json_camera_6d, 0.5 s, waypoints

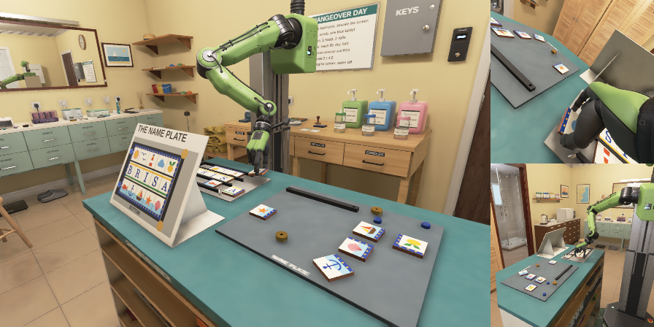R 57 22 920, 7 96 27, -46 27 -85, 33, tips 15 13 124, 15 79 125, 6 44 63, -10 42 56. Base. Camera 367, -3 -95 -32
{"arm": {"position": [0.057, 0.022, 0.920], "rotation": [0.885, 0.069, -0.461, -0.462, 0.269, -0.845], "gripper": 0.033, "thumb": [0.015, 0.013, 0.124], "index": [0.015, 0.079, 0.125], "middle": [0.006, 0.044, 0.063], "ring": [-0.010, 0.042, 0.056]}, "base": [0.000, 0.000, 0.000]}

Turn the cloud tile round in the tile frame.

{"arm": {"position": [0.055, -0.030, 0.902], "rotation": [0.884, 0.069, -0.461, -0.462, 0.271, -0.845], "gripper": 0.018, "thumb": [0.016, 0.022, 0.123], "index": [0.016, 0.070, 0.124], "middle": [0.006, 0.045, 0.063], "ring": [-0.010, 0.042, 0.056]}, "base": [0.000, 0.000, 0.000]}
